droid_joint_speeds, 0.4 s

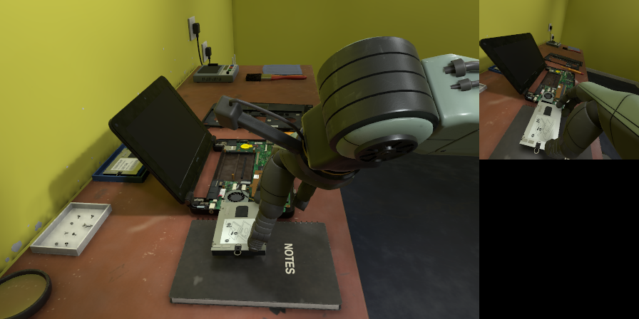R joints -112 -5 108 -41 -100 117, 77 405 62, 0 36 -93, 99 -11 -4, 68, tips 19 14 149, 32 108 150, 8 94 149, -13 51 68. Torso joints 682. Camera -289 379 359, 86 13 -49, 13 -99 -4

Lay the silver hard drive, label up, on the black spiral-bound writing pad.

[-0.12, 0.02, -0.10, 0.01, -0.01, 0.14, 0.54, 0.000, 0.000, 0.000, 0.000, 0.000, 0.000, 0.000, 0.000, 0.000, 0.000, 0.000, 0.000, 0.000]
